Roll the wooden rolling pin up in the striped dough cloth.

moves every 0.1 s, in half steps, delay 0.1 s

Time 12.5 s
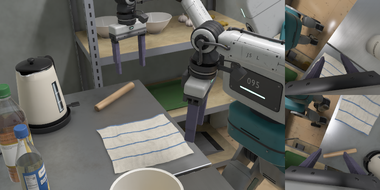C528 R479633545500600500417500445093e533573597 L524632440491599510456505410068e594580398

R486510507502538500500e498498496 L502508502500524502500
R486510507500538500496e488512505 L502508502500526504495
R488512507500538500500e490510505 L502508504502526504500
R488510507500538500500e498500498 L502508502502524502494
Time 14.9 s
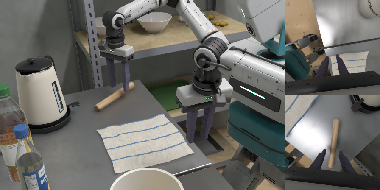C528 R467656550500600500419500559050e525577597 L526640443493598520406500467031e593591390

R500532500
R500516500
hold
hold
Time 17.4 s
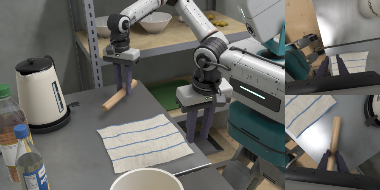C528 R473654537500600500410500544027e524575592 L526640443493598519406500467031e593591390

R537498418498466500500e466508472
R539498414498466500500e462512466
R541500409498464498500e461510456
R541502407498464498500e459512450
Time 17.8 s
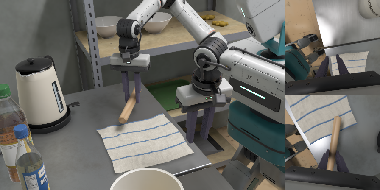C528 R482653518500600501402500519027e517575585 L526640443493598519406500467031e593591390

R541502407498464500500e455520447
R541502409498464500500e453526443
R539504416498464500500e456526440
R536508422498466500500e468516438
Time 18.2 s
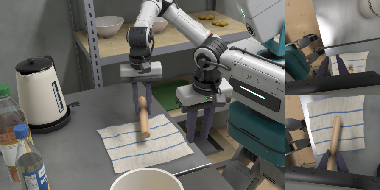C528 R491654498500600501400500491027e508579573 L526640443493598519406500467031e593591391

R530522432498470500500e481508441
R525534442498476498500e479520449
R514534465498484498500e478526469
R505524486e485520489
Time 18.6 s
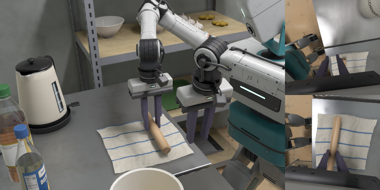C528 R497658485500600501404500472027e502582560 L527640443493598519406500467031e593591390

R502512498
hold
R500500500500500500500
hold
R500500500500500500519
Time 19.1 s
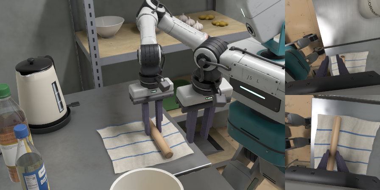C528 R498662484500600500405500469027e500585558 L526640443493598520406500467031e593591390

hold
hold
hold
hold
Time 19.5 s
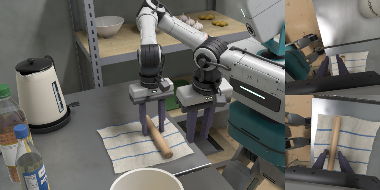C528 R498662484500600500405500469046e500585558 L526640443493598520406500467031e593591390

hold
R500498502 L498500502
R500492502498500500500 L496504508
R498482504496500498500 L493510518
R497462510490500497500 L488518535
R499450516484500495492 L483526549e469496522
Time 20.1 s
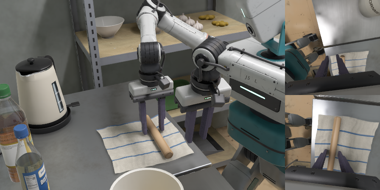C528 R498660484501600498405500469046e501584560 L526641444493598520406500467031e592591391

R520458529480498493500 L478530561e462496530
R540476542480498493484 L476534566500502500500e458502532
R549496545478500493500 L476542566e456508533
R546512539477500491500 L478546561e460510530
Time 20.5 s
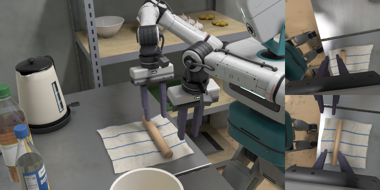C528 R502652490505599484405500468035e503587576 L521647457494598519405500468031e583591397

R529534522481500491500 L483550547e469514522
R510546505486500493500 L490550529e479518511
R502540498492500494500 L495540514e488516503
R500528498496500498500 L498526506e494510498
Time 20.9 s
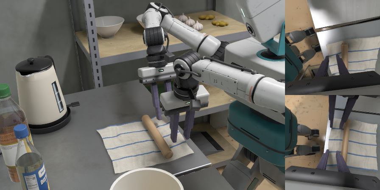C528 R508658495510595470405500469030e505597591 L517658467494598519405500468031e576594403

R502520498 L500518502e498506498
R500514500 L500516500
R500508500
L500506500500500500497
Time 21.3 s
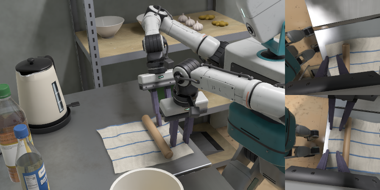C528 R508662495511594467405500469030e504599592 L517662468493598520405500468031e575596402

hold
hold
L500506500500500500496
hold
hold
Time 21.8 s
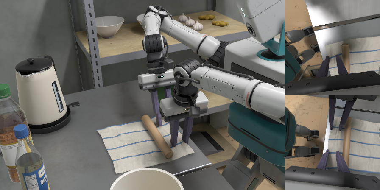C528 R508662495510594467405500469030e504599592 L517662468493598520405500468027e575596402

hold
R498504502500500500492 L498504498500500498495
R496504500500500500490 L496504498500500498490
R494504500500500500490 L496502498
R494504498502500500490 L494502498500500500491
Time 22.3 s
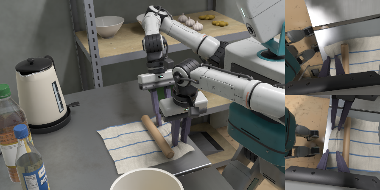C528 R508662495510594467405500469021e504599592 L517662468494598520405500468017e575596403

R492504498502500500490 L492504496
R490504499500500500490 L492502496500500500495
R492504498 L492502496
R492504498502500500495 L492504496
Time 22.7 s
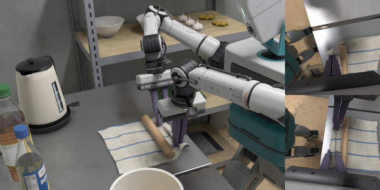C528 R507662494511594467405500469010e504599592 L515662468494598520405500468002e574596403

R494504498502500500495
L496504496
R496504500
R496502500 L496502498
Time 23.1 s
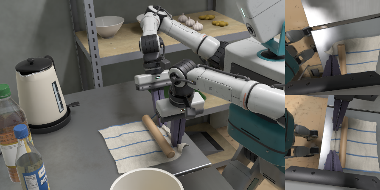C528 R506662494511594467405500469003e504599591 L514662468493598520405500468002e574597403

R494494498 L494494496
R490484499 L490482495
R484472495 L486470493
R478466493 L480466493
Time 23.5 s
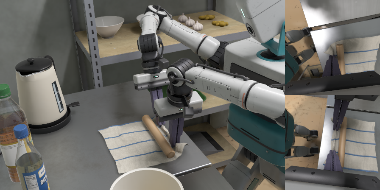C528 R505661494511594468405500469002e504598591 L513661467494598520405500468002e573597404

R469470490 L471470490
R463476488e491496482 L463476488e487494521
R459486486 L457488486e485498521
R455496487 L455496485e481504523
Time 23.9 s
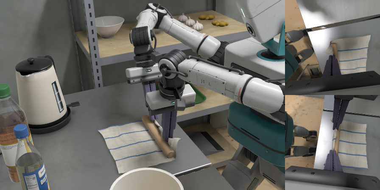C528 R499654492511594468405500469002e503596588 L508655465494598520405501468002e571595407

R457500486 L457500484
R459502486 L459502486
R465504488 L465504488
R471506492 L473506492
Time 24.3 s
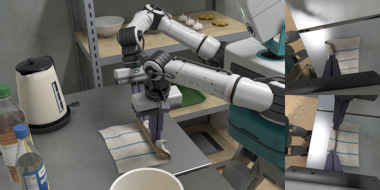C528 R489653489511594468405500468002e501596583 L497654462494598520405501468002e567597413

R478506493 L478506493
R482506495 L482506493
R490504497 L490504495
hold
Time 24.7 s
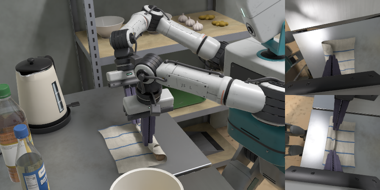C528 R483655487511594468405500469002e500596580 L492655460494598520405501468002e564599416

R500500500
hold
hold
R500500500500500500511 L500500500500500500511
hold
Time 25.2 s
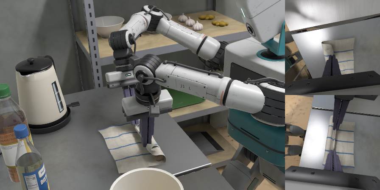C528 R483655487511594468405500469002e499596580 L492655460494598520405500468002e564599416

hold
hold
hold
hold
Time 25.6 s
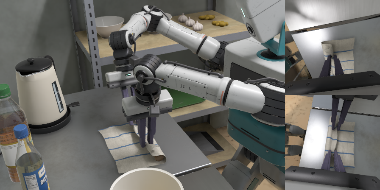C528 R483655487511594468405500469013e499596580 L492655460494598520405500468013e564599416

R498500500500500500513 L498500500500500500513
R490500497 L488500497
R480498495 L480500495500502500500
R478490501 L484496495496504502500
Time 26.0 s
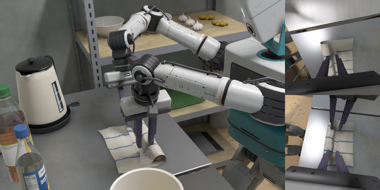C528 R482655486511594468405500469026e499596579 L490655459494598520405500468026e563600417

R483478513500500500516 L494490494490508507503
R490460535 L496484494482514509500
R497450556500500500520 L494478492477520511503
R514452571 L492476492473522514500e507466520
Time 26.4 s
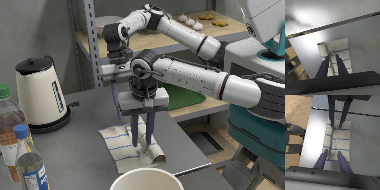C528 R478648491511594468405500469052e500595581 L488652458490599511403493476032e563598420

R531456578500498500522 L494476492473522514500e511464517
R537458582 L494474492473522514500
R539460582502500500520 L492476492473522514506
R539460580 L494478496475522513500
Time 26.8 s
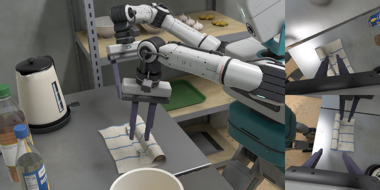C528 R484639509510594467405499468094e507597594 L487647456480598493402480496038e564591424

R534462574502500498507 L496482500475522513512
R525474555 L496490506475522513500
R516484535 L499496512475522511513
R507492516 L501500514473520512500
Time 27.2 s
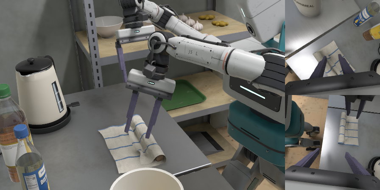C528 R490632522511594467405500468110e513602604 L486644457469593480405472515050e567586425

R502498504 L501502518473520514512
L501502520475522513500e511476519
R500500500500500500500 L501500520475522513512
L503500520475522513500
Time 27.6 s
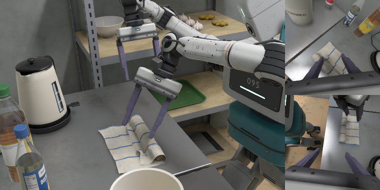C528 R491631524511594468405500468110e513603605 L486644461455583467413468538084e568582429

L503502520475522511512
L501500520475522511500
L501500522473522514512
L501500522473522514500
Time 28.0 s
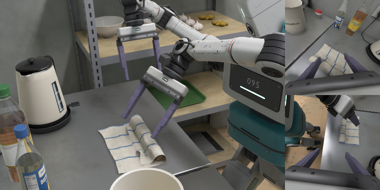C528 R491631524511594468405500468110e513603605 L486644465441570461425470558109e570578433

L501500522477520511500
L501500514486512507500e494506502
Le481528481
Le474540469
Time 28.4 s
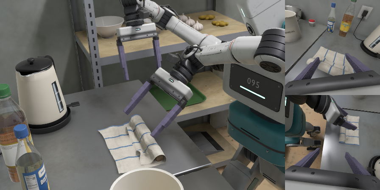C528 R491631524511594468405500468110e513603605 L487644469431560459435474571111e570577437

Le474544471
L500500502494504502512e481534481
L503502510484512509500
L503506516477520511514
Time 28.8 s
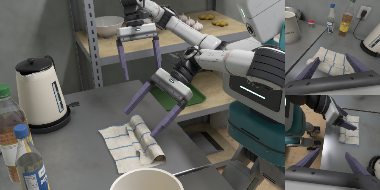C528 R491631524511594468405500468110e513603605 L487644469430558459437475573111e565585432

L503508514473522514500
L503512510473522514515
L502516508475522513500
L502518504475522513500
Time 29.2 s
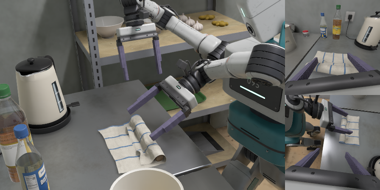C528 R491631524511594468405500468110e513603605 L487646472418542461452485587126e565584435

L502518504475522511500
L502518506477518509500e490516503
L504518504484512507500e486524497
L504522502492506504500e486524497
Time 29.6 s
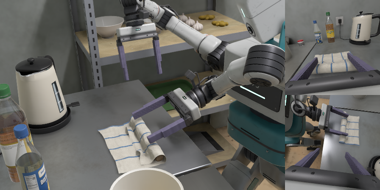C528 R491631524511594468405500468110e513603605 L488650473409528468466498594126e564585437

L504522502496502502500
L504518502
hold
L502506500
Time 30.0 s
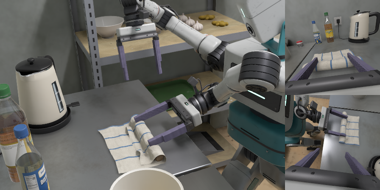C528 R491631524511594468405500468110e513603605 L489654474408525469468500595126e562589437

hold
hold
L490506497
L473508492
L453510485e495514482
